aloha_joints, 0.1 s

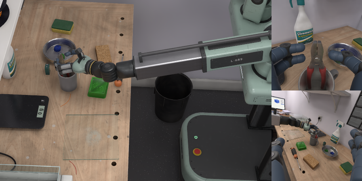R joints 31 91 32 86 -83 -12, 587 -209 338, 61 79 -7, 78 -58 25, 126, tips 0 -75 146, 12 74 147, -12 74 147. L joints 6 79 233 83 -35 -2, 893 117 159, 84 -49 -23, -51 -86 -3, 41, tips 0 30 129, 12 -28 130, -12 -28 131. Torso joints 715. Camera 622 1376 1474, -2 -64 -77, -100 -2 5
[0.103, 1.373, 0.233, 1.443, -0.613, -0.042, 0.32, 0.000, 0.030, 0.129, 0.012, -0.028, 0.130, -0.012, -0.028, 0.131, 0.538, 1.596, 0.032, 1.498, -1.455, -0.215, 1.00, 0.000, -0.075, 0.146, 0.012, 0.074, 0.147, -0.012, 0.074, 0.147, 0.715]

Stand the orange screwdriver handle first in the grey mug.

[0.128, 1.418, 0.224, 1.218, -0.719, 0.064, 0.33, 0.000, 0.030, 0.129, 0.012, -0.029, 0.130, -0.012, -0.029, 0.131, 0.538, 1.596, 0.032, 1.498, -1.455, -0.216, 1.00, 0.000, -0.075, 0.146, 0.012, 0.074, 0.147, -0.012, 0.074, 0.147, 0.715]
